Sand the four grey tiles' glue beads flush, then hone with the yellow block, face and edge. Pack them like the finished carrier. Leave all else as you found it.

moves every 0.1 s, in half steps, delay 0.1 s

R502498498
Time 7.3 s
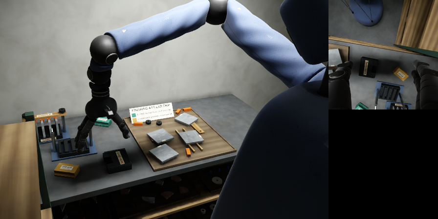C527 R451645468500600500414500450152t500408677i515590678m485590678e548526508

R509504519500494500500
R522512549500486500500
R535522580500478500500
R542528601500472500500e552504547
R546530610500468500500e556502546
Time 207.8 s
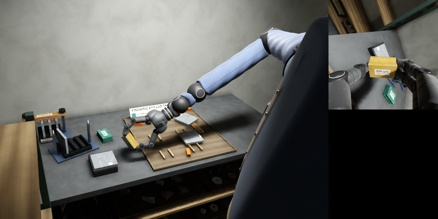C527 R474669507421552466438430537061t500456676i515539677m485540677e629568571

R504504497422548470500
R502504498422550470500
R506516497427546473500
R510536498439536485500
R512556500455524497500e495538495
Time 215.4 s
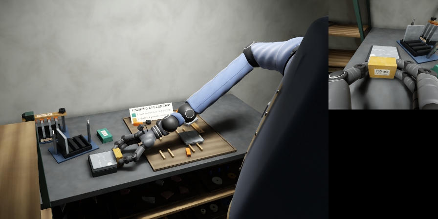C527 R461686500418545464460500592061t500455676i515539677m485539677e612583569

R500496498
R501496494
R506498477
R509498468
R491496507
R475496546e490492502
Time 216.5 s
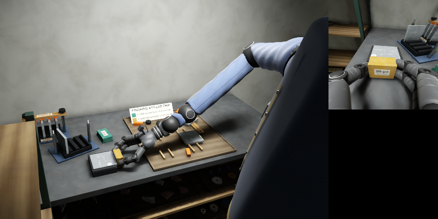C527 R460687502418545465461500592061t500455676i515539677m485539677e611583569

R514498457e500508498
R501498484e502504500
R481496533e496496501
R493496507e498498500
R514498457e500508498
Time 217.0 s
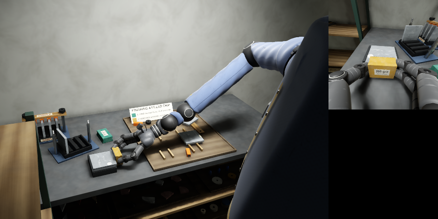C527 R460686501418545464460500592061t500455676i515539677m485539677e611583569

R503498483e500508498
R483496533e496496501
R493496507e498498500
R514498457e500508498
R504498485e502504500
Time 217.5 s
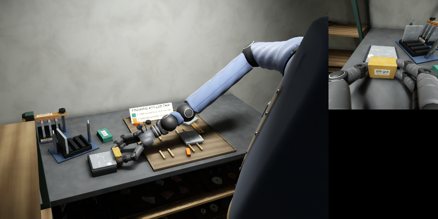C527 R462687497418545465460500592061t500455676i515539677m485539677e611583569

R483496535e496496501
R495496507e498498500
R516498457
R504498485
R483496535
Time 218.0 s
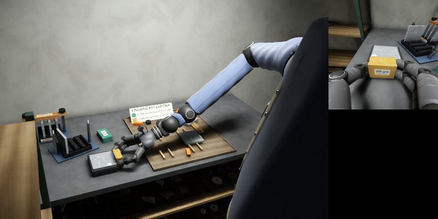C527 R461687499418545465461500592061t500455676i515539677m485539677e611584569

R495496507
R516498457e500506498
R503498483e496500501
R481496535e494496501
R495496507
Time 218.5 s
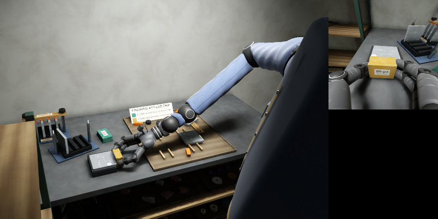C527 R459686503418545465460500592061t500455676i515539677m485539677e611583569

R516498457
R504498485e498500500
R481496535
R493496507
R516498457
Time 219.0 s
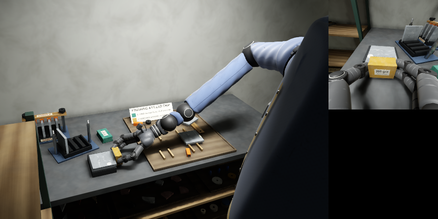C527 R460687501418545464460500592061t500455676i515539677m485539677e611583569

R504496485
R484496537e494490503
R495496509
R516498457
R505498483
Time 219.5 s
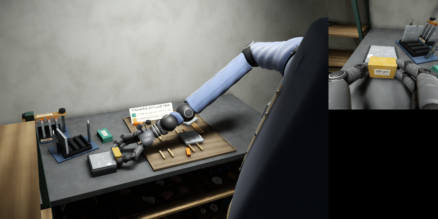C527 R461687497418545464460500592061t500455676i515539677m485539677e611583569

R483496535
R495496507e498498500
R518498457e500506498
R505498483e500502500
R483496535e496496501
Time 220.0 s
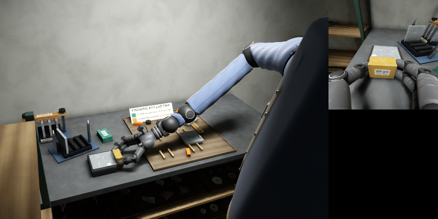C527 R460686500418545465461500592061t500455676i515539677m485539677e611583569

R495498509
R517500455
R513498466
R493494509
R489496520
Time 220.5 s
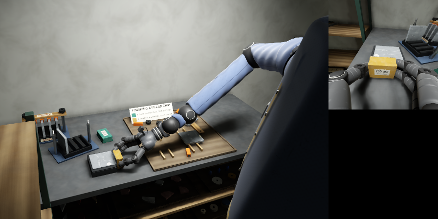C527 R461686498418545465460500592061t500455676i515539677m485539677e612584569

hold
hold
hold
R505496479e498500500
R509496468e494502499
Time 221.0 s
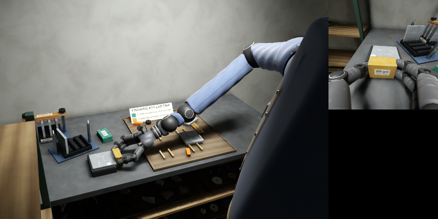C527 R461687497418545465460500592061t500455676i515539677m485539677e611584569

R493496505e496498501
R475498544e494492503
R491498509e496498501
R514498457
R502496486
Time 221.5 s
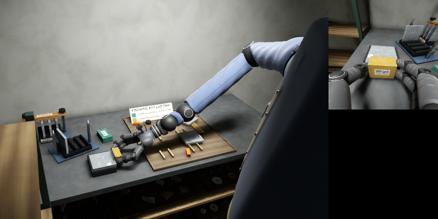C527 R461687498418545465460500592061t500455676i515539677m485539677e611583569

R481496533
R491496507
R512498458e500508498
R502496486e498500500
R481494535e494494501
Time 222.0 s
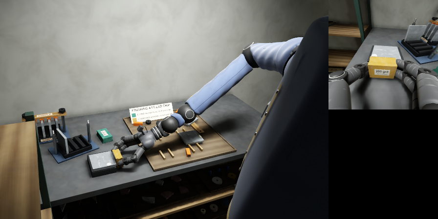C527 R461687498418545465461500592061t500455676i515539677m485539677e611584569

R493496507e498500500
R514498457e500508498
R503498483e500502500
R483496533
R493498507
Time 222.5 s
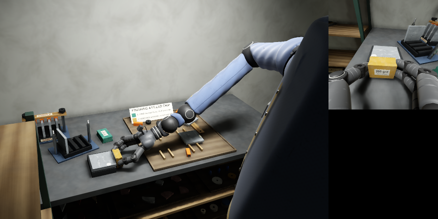C527 R459686502418545465460500592061t500455676i515539677m485539677e610583569

R514498459
R504496485
R481494535e494490503
R493496507e494496501
R514498457e502508498
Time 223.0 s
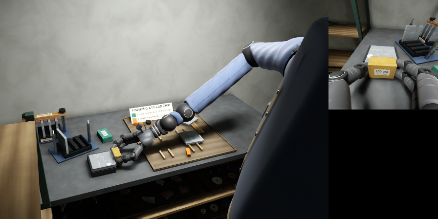C527 R460687499418545464460500592061t500455676i515539677m485539677e611583569

R504498485e500506498
R483496535e496496501
R493496507e498500500
R514498457e500508498
R504498485e500502500
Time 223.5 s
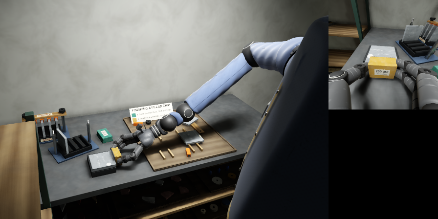C527 R461687498418545465461500592061t500455676i515539677m485539677e611584569

R481496535e496496501
R493496507
R514498457
R504498485
R481494535e492494501
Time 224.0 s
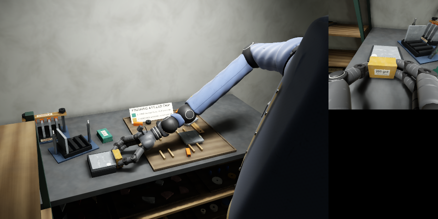C527 R460687500418545465461500592061t500455676i515539677m485539677e611584569

R493496507e494496501
R514498457e500508498
R504498485e500502500
R481494535e494494501
R493496507e498498500
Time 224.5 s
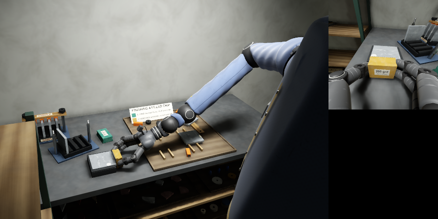C527 R459686501418545465460500592061t500455676i515539677m485539677e610583569

R516498457e502508498
R504498485e500502500
R481496535
R493496507
R514498457
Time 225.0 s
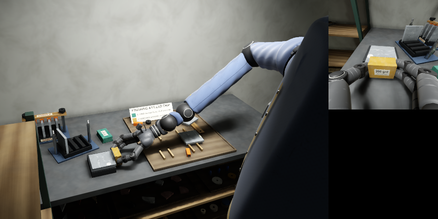C527 R459686501418545465460500592061t500455676i515539677m485539677e611583569

R504498485
R481496535e492494501
R493496507e494496501
R515496455e502508498
R511498466e502508498
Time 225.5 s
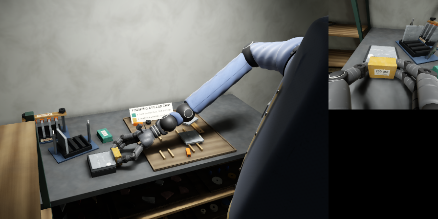C527 R461687496418545465460500592061t500455676i515539677m485539677e611584569

R493496507e498500500
R489496520e496498501
hold
hold
hold
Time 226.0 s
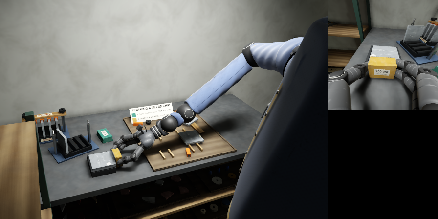C527 R460686499418545465460500592061t500455676i515539677m485539677e611583569

R505498477
R509498466
R493498505
R475496546
R491496509e496496501
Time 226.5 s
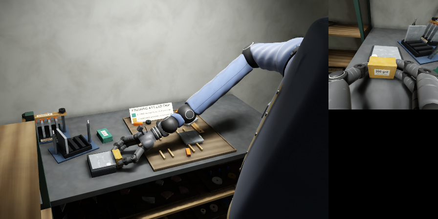C527 R459687501418545464460500592061t500455676i515539677m485539677e611584569

R514496457e498504498
R501498484e498504498
R481496533e494496501
R491496507e498500500
R514498457e502510498
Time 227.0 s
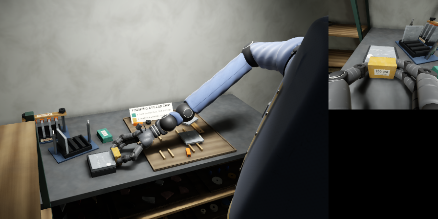C527 R459686501418545464460500592061t500455676i515539677m485539677e610583569

R503498483e500502500
R481496535
R493496507
R516498457
R504498485
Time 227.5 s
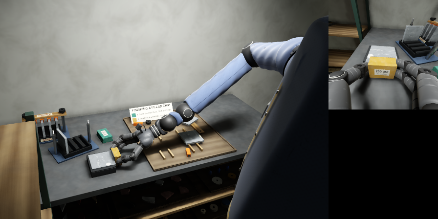C527 R461687497418545464460500592061t500455676i515539677m485539677e611584569

R481496535e492494501
R493496507e492494501
R516498457
R504498485
R484496537
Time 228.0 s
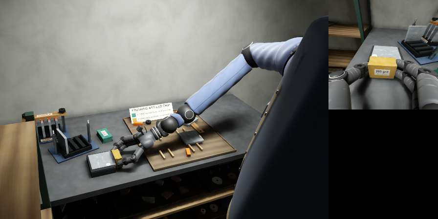C527 R459687500418545465461500592061t500455676i515539677m485539677e610584569

R493496509
R517498455e500506498
R513498464
R493496509
R489496520
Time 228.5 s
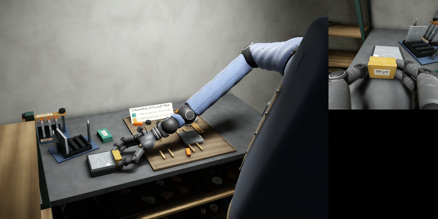C527 R460686498418545465461500592061t500455676i515539677m485539677e610584569

hold
R498498500
hold
hold
hold
R506498477
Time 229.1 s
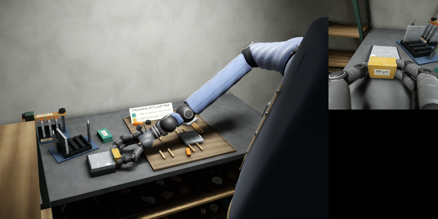C527 R459686499418545464460500592061t500455676i515539677m485539677e610583569

R509496466
R493496505
R475496546e492494501
R491496509e494496501
R514498457e498506498
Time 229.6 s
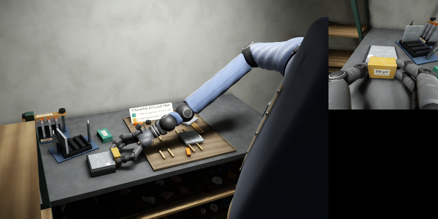C527 R459686501418545464460500592061t500455676i515539677m485539677e610583569

R501498484e498506498
R481496533e494496501
R491496507e498500500
R514498457e502510498
R501498482e498506498
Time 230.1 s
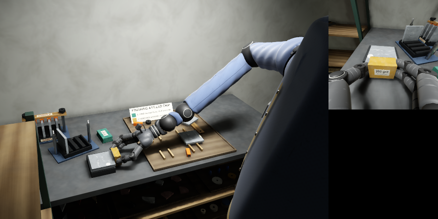C527 R460687498418545465460500592061t500455676i515539677m485539677e610584569

R481496533e494496501
R491496507e496498501
R514498457e502508498
R501496484e500506498
R481496531e494498501
